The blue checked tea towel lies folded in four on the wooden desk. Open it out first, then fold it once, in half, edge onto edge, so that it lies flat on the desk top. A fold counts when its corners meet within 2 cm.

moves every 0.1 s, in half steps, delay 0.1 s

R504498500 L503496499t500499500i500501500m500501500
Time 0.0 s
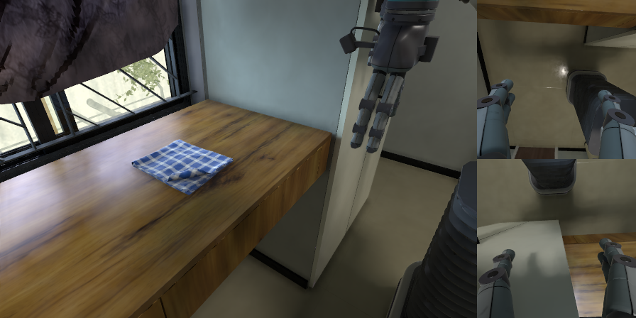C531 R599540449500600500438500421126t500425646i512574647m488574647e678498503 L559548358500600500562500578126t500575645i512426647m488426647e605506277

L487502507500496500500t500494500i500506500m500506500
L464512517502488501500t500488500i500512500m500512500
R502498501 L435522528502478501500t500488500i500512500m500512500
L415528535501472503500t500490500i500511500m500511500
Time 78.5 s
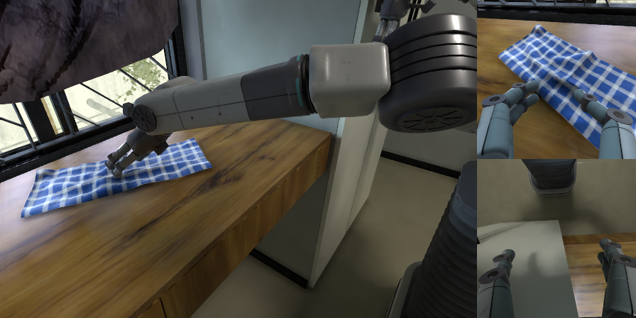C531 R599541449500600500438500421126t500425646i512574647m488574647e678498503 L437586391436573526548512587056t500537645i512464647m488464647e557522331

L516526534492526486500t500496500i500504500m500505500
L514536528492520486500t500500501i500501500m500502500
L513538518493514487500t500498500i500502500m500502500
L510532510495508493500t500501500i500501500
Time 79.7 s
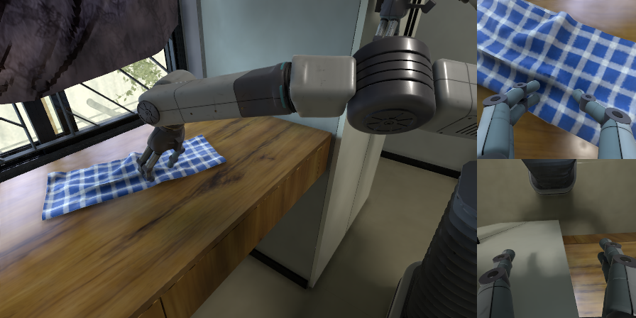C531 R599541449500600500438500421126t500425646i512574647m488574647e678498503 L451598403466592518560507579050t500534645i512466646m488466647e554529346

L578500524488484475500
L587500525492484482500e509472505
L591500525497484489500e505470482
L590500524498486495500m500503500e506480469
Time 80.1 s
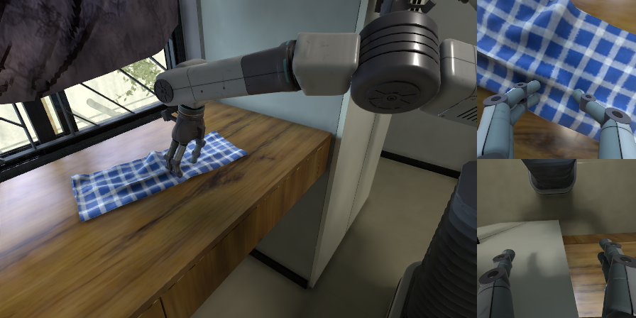C531 R599541449500600500438500421126t500425646i512574647m488574647e678498503 L467598407479597508552505586050t500534645i512467646m488466647e556522349

L591500525499486497500e505484471
L590500526501488498500e507482474
L590500526501488498500e506488476
L590500526501488498500t500501501e503494481
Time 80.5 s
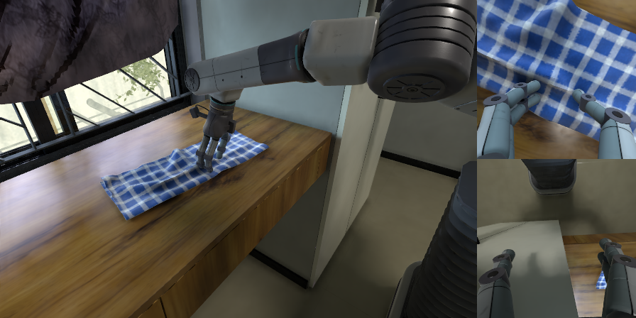C531 R599540449500600500438500421126t500425646i512574647m488574647e678498503 L485598413479598505543504590050t500534645i512467646m488467647e558516341

L588500527500490500500e505490491
L589500525500490500500e505490496
L590500526501490498500e503494499
L592500527501490498500e502496501
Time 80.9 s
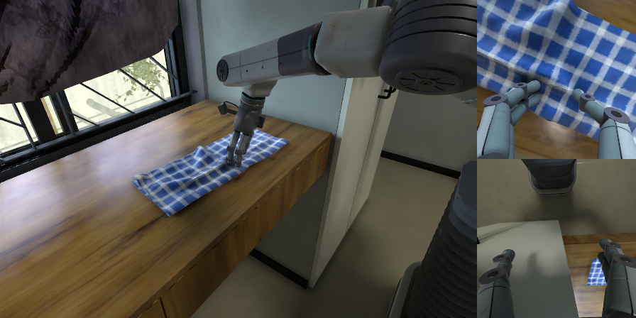C531 R599541449500600500438500421126t500425646i512574647m488574647e678498503 L503598418479598504536504593049t500533646i512467646m488468647e559513337

L590500526500492500500t500502500e499500506
L587500525500492500500e499500511
L581502523t500502500e500498513
L568502521501496498500e497504514
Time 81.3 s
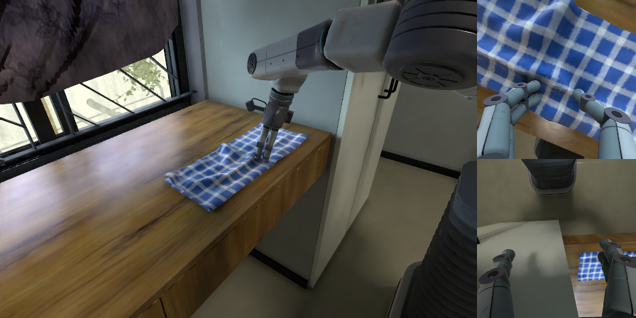C531 R599541449500600500438500421126t500425646i512574647m488574647e678498502 L521598423479598503530504595049t500534646i512467646m488468647e560511336

L557500517501496498500m500501500e494510511
L543500512500496500500m500500499e494510511
L527500508500498500500m500499500
hold
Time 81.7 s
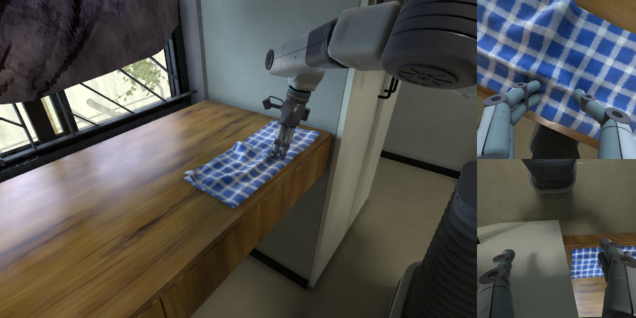C531 R599541449500600500438500421126t500425646i512574647m488574647e678498502 L531598426479598502528504596050t500534646i512467646m488468646e560511337

hold
hold
L504480500
L504456497
L505430482502498501500t500499500
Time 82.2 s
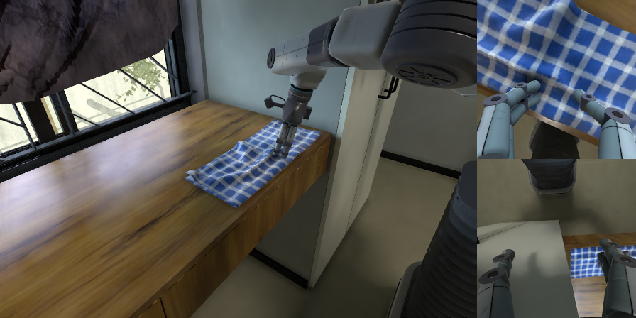C531 R599541449500600500438500421126t500425646i512574647m488574647e678498502 L532596426479598502528504596051t500535646i512467646m488467646e560511337

L508422461504494502500
L513426434504490500500
L517440414504486500500e519510410
L517446407506486501500
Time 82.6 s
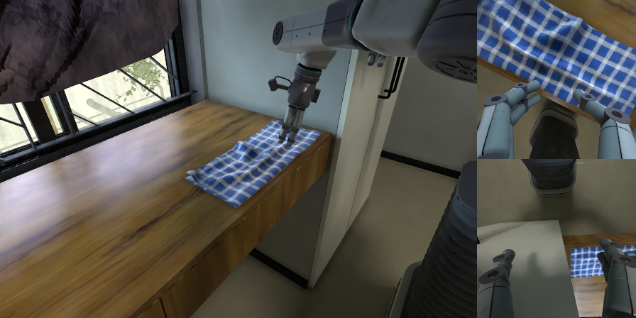C531 R599540449500600500438500421126t500425646i512574647m488574647e678497502 L533581417478598504523501597050t500534646i512467646m488467646e564507326

L515448406506486501500
L514448412504486500500
L516452420504488500500
L515458431504490500500
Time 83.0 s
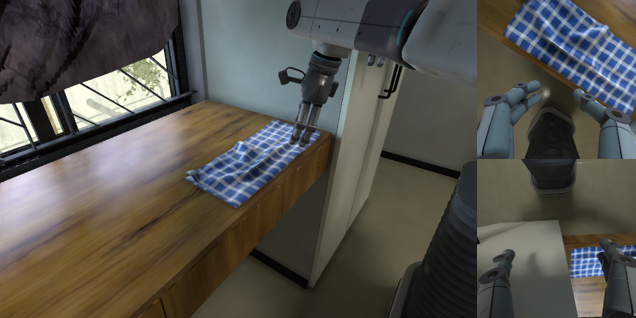C531 R599540449500600500438500421126t500425646i512574647m488574647e678498503 L536571397477597506513496599050t500534646i512467646m488467646e570513304

L511466442503490499500
L508472452500492500500
L506478464500494500500
L506486481
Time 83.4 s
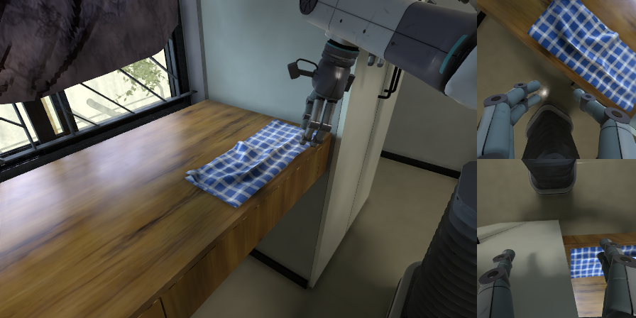C531 R599540449500600500438500421126t500425646i512574647m488574647e678498503 L538565386477597508507494600050t500534646i512467646m488467646e574522292

hold
hold
hold
L503496499
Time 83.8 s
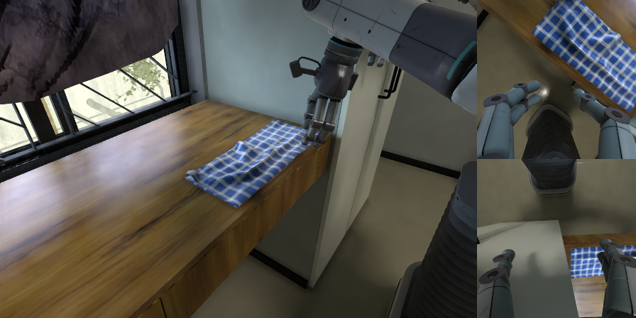C531 R599541449500600500438500421126t500425646i512574647m488574647e678498503 L538564384477597507506494600050t500534646i512467646m488467646e575524290

hold
hold
hold
hold
hold
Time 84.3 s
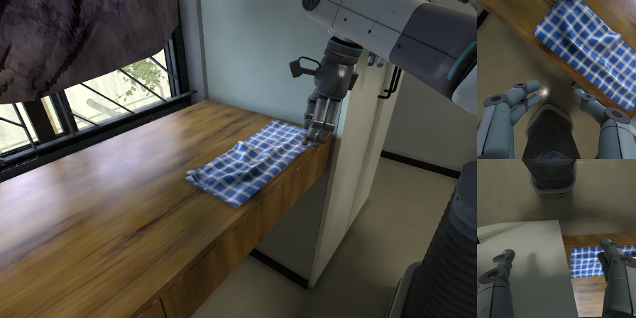C531 R599540449500600500438500421126t500425646i512574647m488574647e678498503 L538564384477597507506494600050t500534646i512467646m488467646e575524290

hold
hold
hold
hold
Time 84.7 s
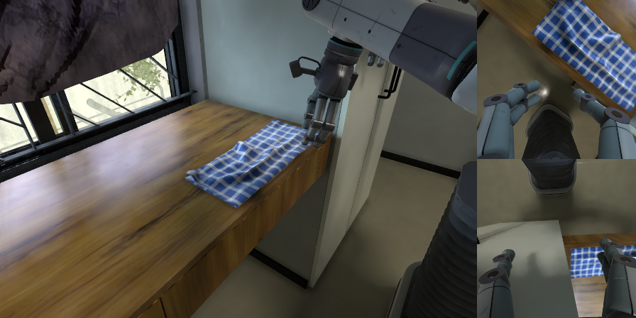C531 R599541449500600500438500421126t500425646i512574647m488574647e678498503 L538564384477597507506494600050t500534646i512467646m488467646e575524290

done
